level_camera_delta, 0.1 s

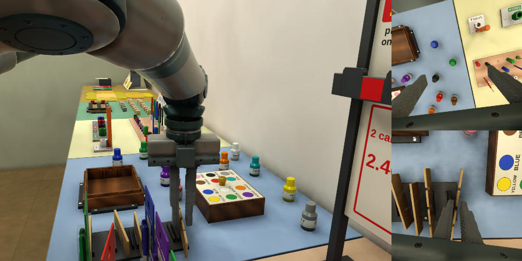R -18 316 533, 0 100 0, 99 0 16, 14. L -191 95 981, 0 100 0, -24 0 97, 128. Base. Camera 353, 1 25 97, 100 -3 0

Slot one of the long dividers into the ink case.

R500504500500500500500 L499499500500500500500 B500500500
